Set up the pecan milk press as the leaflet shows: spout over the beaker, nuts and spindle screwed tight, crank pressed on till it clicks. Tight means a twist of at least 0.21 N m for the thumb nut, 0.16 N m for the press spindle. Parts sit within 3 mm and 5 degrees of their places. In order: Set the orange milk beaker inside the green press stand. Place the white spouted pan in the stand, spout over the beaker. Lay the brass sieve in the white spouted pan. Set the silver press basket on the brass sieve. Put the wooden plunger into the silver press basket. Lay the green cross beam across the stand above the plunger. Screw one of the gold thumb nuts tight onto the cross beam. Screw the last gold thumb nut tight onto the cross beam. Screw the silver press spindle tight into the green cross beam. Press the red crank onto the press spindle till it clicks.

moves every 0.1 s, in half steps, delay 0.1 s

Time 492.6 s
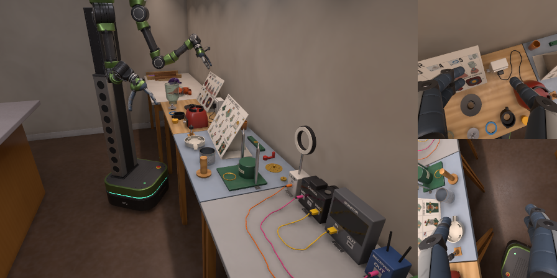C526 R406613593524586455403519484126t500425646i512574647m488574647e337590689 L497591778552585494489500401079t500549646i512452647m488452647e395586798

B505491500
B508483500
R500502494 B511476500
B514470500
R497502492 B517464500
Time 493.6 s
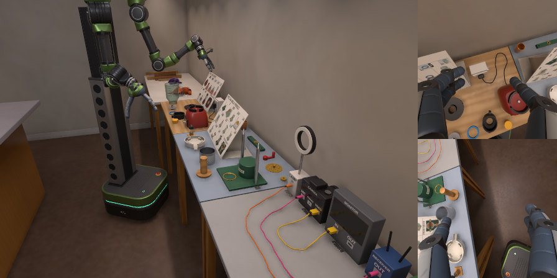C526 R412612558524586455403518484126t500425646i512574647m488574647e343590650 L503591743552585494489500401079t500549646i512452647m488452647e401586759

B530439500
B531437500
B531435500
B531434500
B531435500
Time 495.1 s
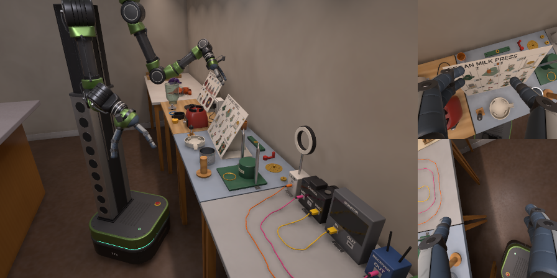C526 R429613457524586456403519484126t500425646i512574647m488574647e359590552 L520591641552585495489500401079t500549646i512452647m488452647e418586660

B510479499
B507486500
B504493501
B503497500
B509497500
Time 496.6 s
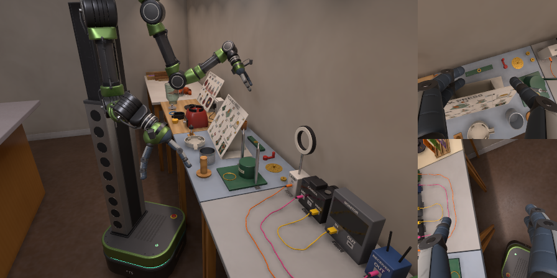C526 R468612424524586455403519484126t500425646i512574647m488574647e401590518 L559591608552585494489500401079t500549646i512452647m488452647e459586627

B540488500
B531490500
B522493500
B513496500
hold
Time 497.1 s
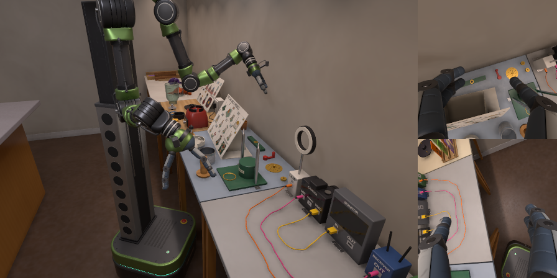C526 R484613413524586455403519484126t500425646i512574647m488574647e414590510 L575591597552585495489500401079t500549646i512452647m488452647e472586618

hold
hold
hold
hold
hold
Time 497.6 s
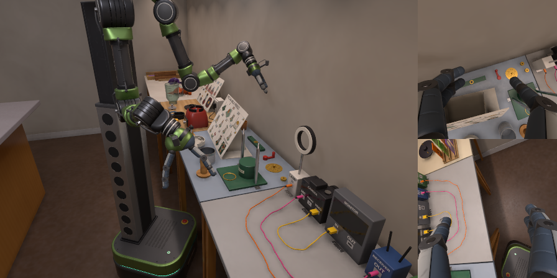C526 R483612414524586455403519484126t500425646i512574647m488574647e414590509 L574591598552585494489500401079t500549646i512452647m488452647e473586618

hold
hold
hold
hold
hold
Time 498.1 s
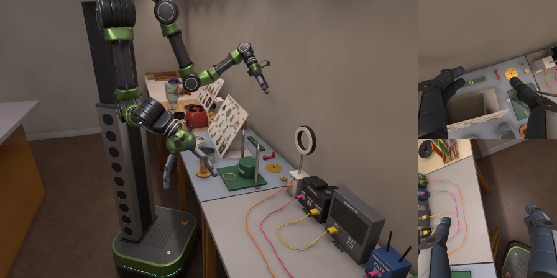C526 R484612413524586455403519484126t500425646i512574647m488574647e414590509 L575591598552585494489500401079t500549646i512452647m488452647e473586618

hold
hold
R498502501 L498502501
R496512501e500514500 L496512501e500514500
R496528501e500530500 L496528501e502530499
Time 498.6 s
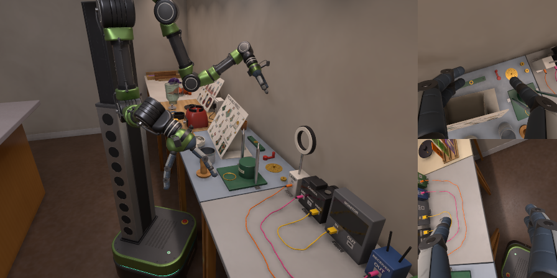C526 R484613413524586455403519484126t500425646i512574647m488574647e414590510 L575591598552585494489500401079t500549646i512452647m488452647e472586618

R496546501e500546500 L496546501e500546500
R498562501e500552500 L498562501e497554499
R500564500e500554500 L498564501e497556499
R500560500e500556500 L498560501e498556501
R498554501e500556500 L498556501e500556500
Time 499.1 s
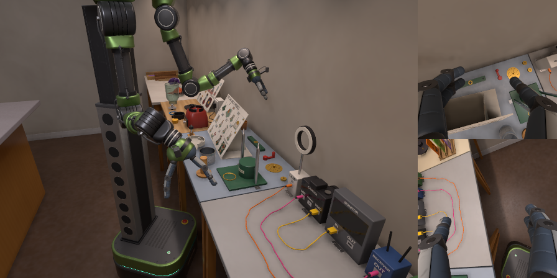C526 R484625413524586455403519484126t500425646i512574647m488574647e414600510 L575603598552585494489500401079t500549646i512452647m488452647e472596618

R496552501e500556500 L498554501e502556499
R496552501e500556500 L496554501e502556499
R498554501e502556499 L498552501e502556499
R498548501e501556497 L498546501e504554501
R498534501e502548495 L498532501e508546499
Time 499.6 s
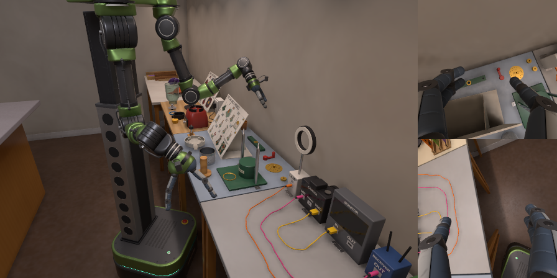C526 R484636413524586455403519484126t500425646i512574647m488574647e414612510 L575614598552585494489500401079t500549646i512452647m488452647e472608618

hold
hold
L499500503
hold
hold
L498500501
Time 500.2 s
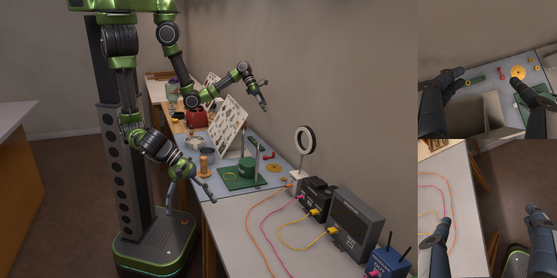C526 R484638413524586455403519484126t500425646i512574647m488574647e414615509 L575616598552585494489500401079t500549646i512452647m488452647e473611618

L498500505
L492502531
L487506564
L480512601499500498500
R499498503 L476516626499500496500
L472520640500500494500
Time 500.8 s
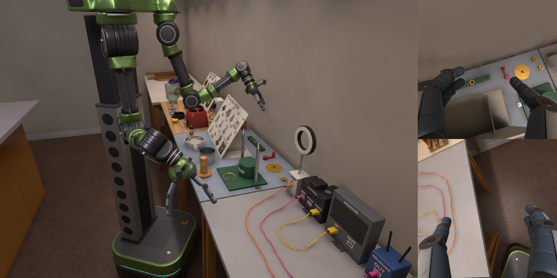C526 R484638413524586455403519484126t500425646i512574647m488574647e414615509 L573617608552585494489500401079t500549646i512452647m488452647e470612621

L472524644500500494500
L472528644500500494500
L474530644500500494500
L473534642
L473538642501500496500
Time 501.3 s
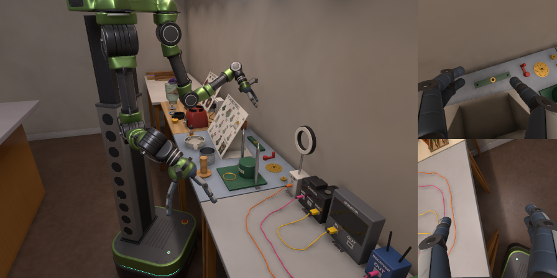C526 R484638413524586455403519484126t500425646i512574647m488574647e414615509 L568623637556582493489500401079t500549646i512452647m488452647e467612628

L475544641501502496500
L474548639501504496500
L475552635500508494500
L475556629500508494500
L478556619500510494500
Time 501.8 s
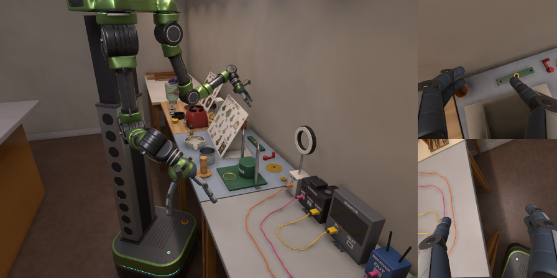C526 R484638413524586455403519484126t500425646i512574647m488574647e414615509 L564632666559580491485499401079t500549646i512452647m488452647e468610638

L479556606501508496500
L483560587501508496500
L485564569501506496500
L490570536501506496500
L491576505501506497500
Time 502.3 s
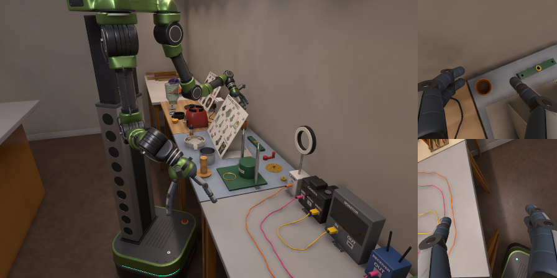C526 R484638414524586455403519484126t500425646i512574647m488574647e414615509 L560645685561578487479499402079t500549646i512452647m488452647e471607647

L495580487501504497500
L496582484501504497500
L498570490
L498554494
L497534499500500500500
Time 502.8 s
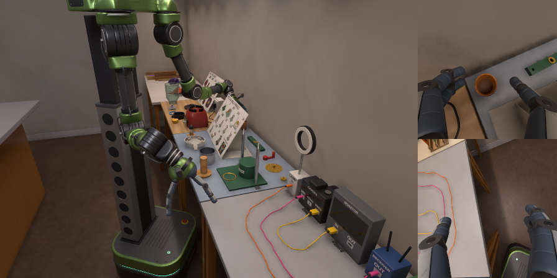C526 R484638413524586455403519484126t500425646i512574647m488574647e414615509 L560661684562577485476500403079t500549646i512452647m488452647e471607647

L497522499
hold
hold
hold
hold
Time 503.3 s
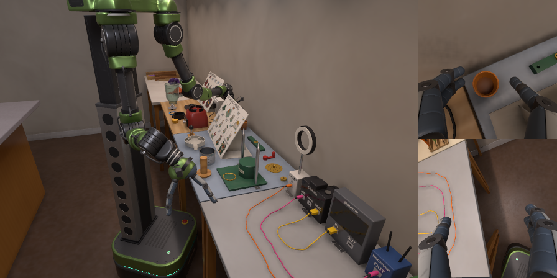C526 R484638414524586455403519484126t500425646i512574647m488574647e414615509 L560665684562577485476500403079t500549646i512452647m488452647e471607647

hold
hold
L499498498
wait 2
L494514500t500495500i500505500m500505500
L491532503
L489552504t500495500i500505500m500505500
L492560503t500495500i500505500m500505500
L496550499t500495500i500505500m500505500
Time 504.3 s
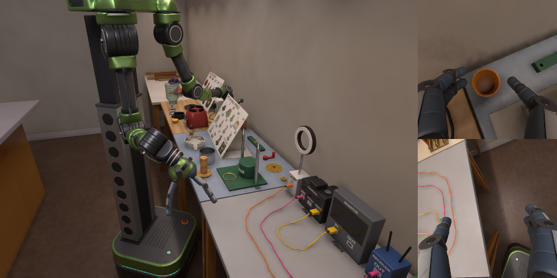C526 R484638414524586455403519484126t500425646i512574647m488574647e414615509 L559670684562577485476500403070t500544646i512457647m488457647e472606648

L497532499t500495500i500505500m500505500
Lt500495500i500505500m500505500
L497504499t500495500i500505500m500505500
Lt500495500i500505500m500505500
Lt500495500i500505500m500505500
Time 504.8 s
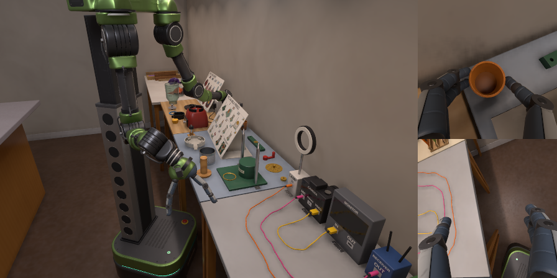C526 R484638414524586455403519484126t500425646i512574647m488574647e414615509 L559676684562577485476500403055t500536646i512464647m488464647e473605649

Lt500495500i500505500m500505500
Lt500499500i500501500m500501500
Lt500493499i500505499m500505499
Lt500487497i500509498m500510498
Lt500482495i500513497m500513497
Lm500513497
L498482505500498500500t500483496i500514497m500514497
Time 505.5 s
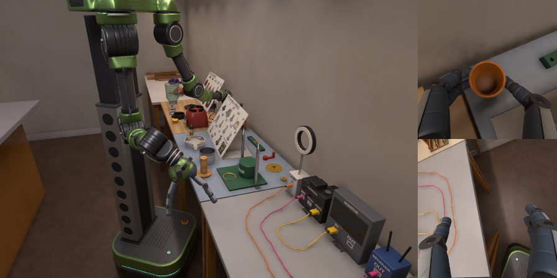C526 R484638414524586455403519484126t500425646i512574647m488574647e414615509 L559676684562577485476500403048t500532645i512467647m488466647e473605649

L496454512499494504500m500515497
L495422527499488509500
L494396541497480516500
L494378541496472518500
L496366525494468517500
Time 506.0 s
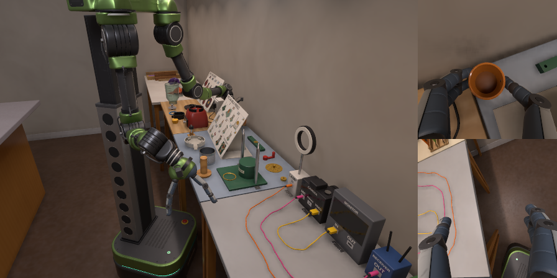C526 R484638414524586455403519484126t500425646i512574647m488574647e414615509 L558662690558581490486498401048t500532645i512468646m488467647e472606649

L499362498491466512500
L504362469491466505500
L507366442492468501500
L509372424492470495500
L505380409493476492500
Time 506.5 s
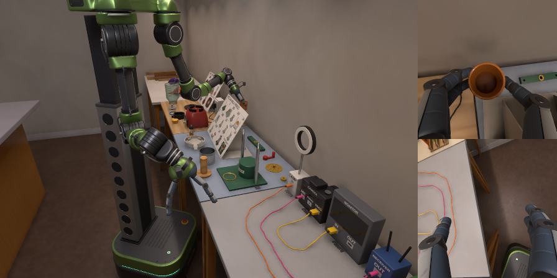C526 R484638414524586455403519484126t500425646i512574647m488574647e414615509 L559634684555583499510492401048t500532645i512468646m488467647e468609642

L500390400494482489500
L492400390498492490500
L485412382500502489500
L475422375502512489500
L470434371502518489500
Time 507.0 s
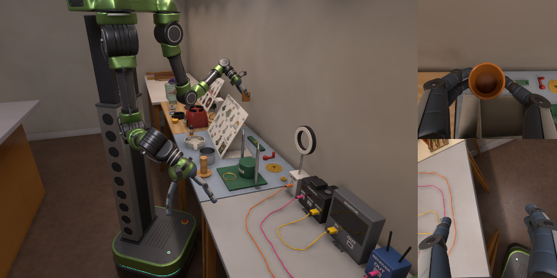C526 R484638413524586455403519484126t500425646i512574647m488574647e414615509 L558615662561579501515490402048t500532645i512468646m488467647e462613632

L463444369502526489500
L458454368504530488500
L456462367504536488500
L453468366505538490500
L452474364503538490500
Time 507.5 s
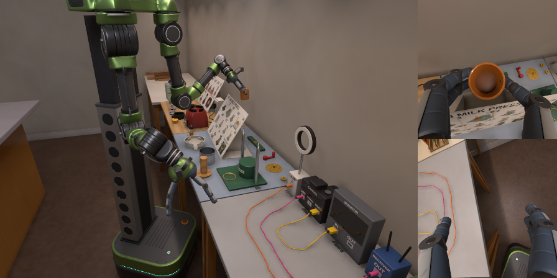C526 R484638413524586455403519484126t500425646i512574647m488574647e414615509 L551605634566575491494493400048t500532645i512468646m488467647e454615623

L450482363504538492500
L448490364502534495500
L448496364501532497500
L449506365501526502500
L449516365500522506500
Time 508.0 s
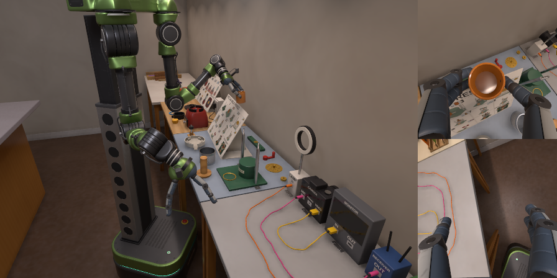C526 R484638413524586455403519484126t500425646i512574647m488574647e414615509 L541603606565573477471496404048t500532645i512468646m488467647e444616617

L447530368500514513500
L449542372501506519500
L450556376501500521500
L453566379501496521500
L459576381501494519500
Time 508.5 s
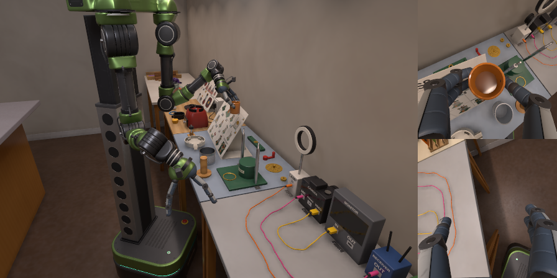C526 R484638413524586455403519484126t500425646i512574647m488574647e414615509 L531612579555580476467494406048t500532645i512468646m488467647e434615619

L464582383500494513500
L471588385501494508500
L476590387501494502500
L480594388501494497500
L483596389502494493500
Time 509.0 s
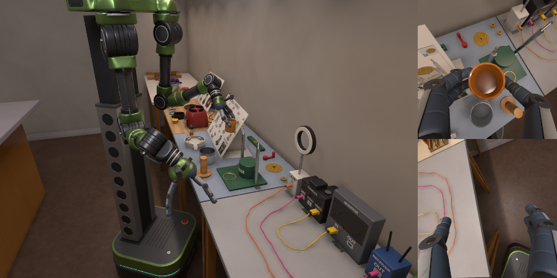C526 R484638413524586455403519484126t500425646i512574647m488574647e414615509 L525632553551583480472494404048t500532645i512468646m488467647e432614625

L485600390502494489500
L490600391503496486500
L491600393503496486500
L492598396502496487500
L492594409502496487500
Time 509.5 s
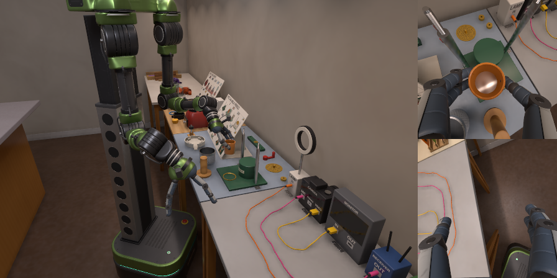C526 R484638413524586455403519484126t500425646i512574647m488574647e414615509 L523652532559579484476499403048t500532645i512468646m488467647e438615624

L493588424500498489500
L495574446501498491500
L497558469
L498540488499500498500
L497526499
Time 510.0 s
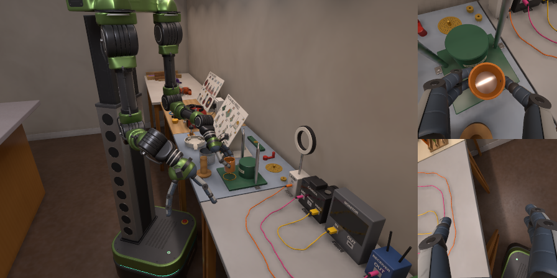C526 R484638413524586455403519484126t500425646i512574647m488574647e414615509 L523664523563576485477501403048t500532645i512468646m488467647e443615619

L499516503
L499508503
hold
hold
hold
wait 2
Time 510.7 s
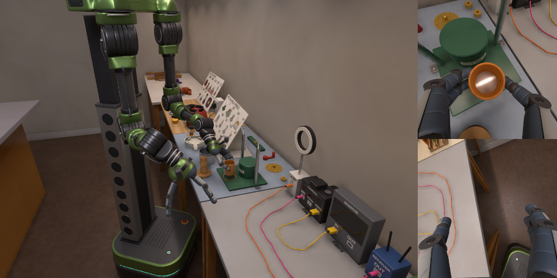C526 R484638413524586455403519484126t500425646i512574647m488574647e414615509 L523667523563577485476500403048t500532645i512468646m488467647e443615619

L499498504
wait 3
L501508504502500506500
L504518505506500511500
L504526505506500511500
L503528503
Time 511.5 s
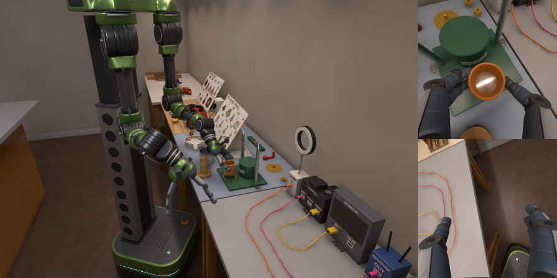C526 R484638413524586455403519484126t500425646i512574647m488574647e414615509 L523669523559579487476501403048t500532645i512468646m488467647e444616618

L501524502
L498520501
hold
hold
hold
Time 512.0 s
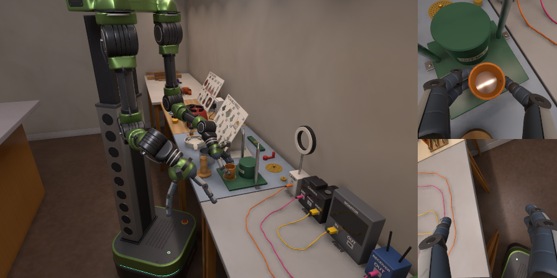C526 R484638413524586455403519484126t500425646i512574647m488574647e414615509 L523673523558580487476502403048t500532645i512468646m488467647e445616617

L499500503
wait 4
L499500503
hold
hold
Lt500492499i500507499m500508499
L497494503t500500501i500501500m500500501
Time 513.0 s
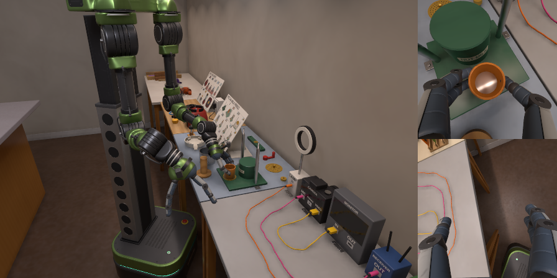C526 R484638413524586455403519484126t500425646i512574647m488574647e414615509 L523673523558580487476502403048t500532645i512468646m488466647e445616617

L495472504t500501500i500498500m500498500
L490448508t500502500i500497500m500497500
L476432522497500499500t500503500i500496500m500496500
L458430541t500508500i500492500m500493500
L446438562497500499500t500516500i500485500m500485500
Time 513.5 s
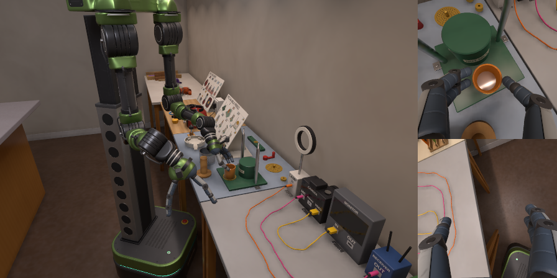C526 R484638413524586455403519484126t500425646i512574647m488574647e414615509 L520664526558580487476501403058t500537646i512463647m488461647e442615621

L441446577497500499500t500522500i500478500m500479500
L443458576498500501500t500526500i500475500m500475500
L448468568t500526499i500474499m500477499
L465480545t500527493i500473493m500474492
L481490524t500521491i500479491m500479491
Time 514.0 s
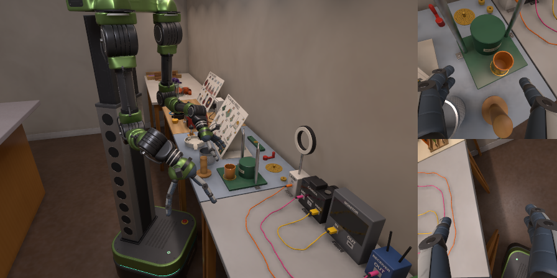C526 R484638413524586455403519484126t500425646i512574647m488574647e414615509 L509656540558580486476500403126t500579643i512423644m488423644e432613635

Li500487493
hold
Lt500502499
hold
B500497500
